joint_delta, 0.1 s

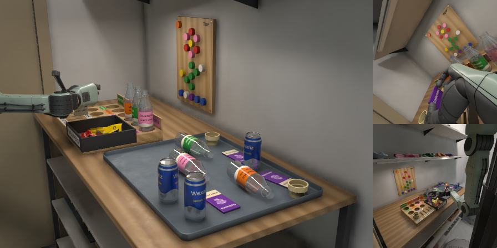R joints 74 -10 101 83 -91 -5, 400 -181 173, 58 80 -16, 81 -58 1, 30, tips 21 23 130, 22 89 130, 8 54 76, -13 52 68. Torso joints 693. Base. Camera -825 -1163 523, 87 38 -31, 40 -92 0

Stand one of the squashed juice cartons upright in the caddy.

R463474461533549465484t500506498i501494498m500499501r500499501
